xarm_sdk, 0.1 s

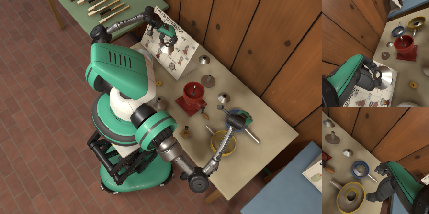R 443 -385 261, -1 0 -100, 100 7 -1, 76, tips 15 1 124, 21 91 126, 4 92 125, -12 92 122, -28 96 106. L 464 195 334, 0 0 -100, -70 71 0, 26, tips 16 -26 124, 21 -68 126, 4 -66 125, -12 -60 122, -28 -62 110. Base. Camera -212 -539 1502, 29 34 -89, 77 -64 1
right.set_servo_cartesian([443.2, -384.8, 260.7, -179.5, 0.2, 93.8])
right.set_gripper_position(669)
right.move_thumb(15.1, 1.1, 124.5)
right.move_index(21.0, 91.1, 125.7)
right.move_middle(4.0, 92.3, 125.3)
right.move_ring(-12.5, 92.4, 121.7)
right.move_little(-28.2, 95.7, 106.1)
left.set_servo_cartesian([464.1, 194.7, 334.2, -179.9, 0.2, -135.6])
left.set_gripper_position(234)
left.move_thumb(15.5, -25.6, 124.2)
left.move_index(20.6, -67.6, 126.2)
left.move_middle(4.5, -66.4, 125.4)
left.move_ring(-12.4, -60.3, 121.8)
left.move_little(-27.8, -62.4, 109.6)
base.move(0.0, 0.0, 0.0)

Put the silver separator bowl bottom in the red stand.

right.set_servo_cartesian([469.0, -340.5, 242.3, -180.1, -0.2, 96.8])
right.set_gripper_position(484)
right.move_thumb(15.1, 13.1, 124.5)
right.move_index(21.0, 81.1, 125.7)
right.move_middle(4.0, 80.3, 125.3)
right.move_ring(-12.5, 80.4, 121.7)
right.move_little(-27.2, 85.7, 109.1)
left.set_servo_cartesian([464.2, 195.0, 334.4, -179.9, 0.2, -135.6])
left.set_gripper_position(102)
left.move_thumb(16.2, -41.6, 120.2)
left.move_index(19.9, -56.2, 123.4)
left.move_middle(5.0, -60.5, 123.4)
left.move_ring(-12.4, -61.0, 121.8)
left.move_little(-27.6, -63.1, 109.6)
base.move(-0.1, 0.1, 0.0)
